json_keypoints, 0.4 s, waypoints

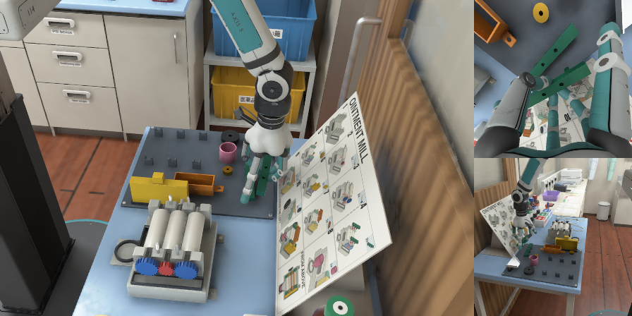R 649 -75 72, 0 0 -100, 99 -11 1, 19, tips 0 -17 147, 100 -32 140, 9 15 147, -10 15 147, -101 -33 139. Base. Camera 617 -830 776, -4 75 -66, 100 8 4
{"arm": {"points": [648.5, -74.3, 192.0, 629.8, -72.5, 71.9, 668.4, -76.8, 72.1], "thumb": [0.0, -17.3, 146.6], "index": [100.4, -32.4, 139.6], "middle": [9.5, 14.6, 146.7], "ring": [-9.7, 14.6, 146.5], "little": [-100.8, -32.5, 139.5]}, "base": [0.0, 0.0, 0.000]}

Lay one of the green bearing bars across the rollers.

{"arm": {"points": [593.2, -158.2, 254.1, 583.1, -151.9, 134.1, 603.6, -164.7, 134.2], "thumb": [0.0, -10.2, 142.9], "index": [94.2, -30.5, 143.1], "middle": [7.4, 8.5, 144.4], "ring": [-7.5, 10.2, 143.7], "little": [-99.4, -32.4, 139.7]}}
